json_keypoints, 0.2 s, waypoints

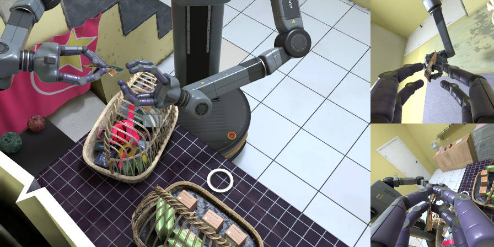R 567 -348 1280, -8 94 -33, 81 -13 -57, 0, tips 22 -5 177, 22 8 178, -22 2 174, -22 -16 180. L 545 -274 1204, -2 -81 58, 50 -51 -70, 39, tips 22 29 176, 22 -29 176, -22 -29 176, -22 29 176. Camera 1405 -149 2202, -56 3 -83, 7 100 -1
{"right": {"points": [577.0, -461.2, 1319.3, 559.2, -347.0, 1285.4, 575.4, -349.6, 1274.0], "thumb": [22.1, -5.0, 177.4], "index": [22.1, 8.4, 178.1], "middle": [-22.1, 2.1, 174.3], "ring": [-22.1, -16.4, 179.7]}, "left": {"points": [547.0, -176.8, 1134.0, 559.9, -289.4, 1183.3, 530.5, -259.2, 1224.6], "thumb": [22.1, 29.2, 175.9], "index": [22.1, -29.1, 175.8], "middle": [-22.1, -29.1, 175.7], "ring": [-22.1, 29.3, 175.7]}}

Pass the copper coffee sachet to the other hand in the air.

{"right": {"points": [577.3, -461.4, 1318.7, 559.4, -347.2, 1284.8, 575.7, -349.9, 1273.4], "thumb": [22.1, 9.1, 170.6], "index": [22.1, -13.5, 168.1], "middle": [-22.1, -10.7, 168.6], "ring": [-22.1, 9.5, 168.3]}, "left": {"points": [525.5, -198.2, 1135.6, 549.8, -307.2, 1188.6, 523.7, -275.8, 1231.8], "thumb": [22.1, 29.4, 175.9], "index": [22.1, -29.4, 175.8], "middle": [-22.1, -29.4, 175.8], "ring": [-22.1, 29.6, 175.8]}}
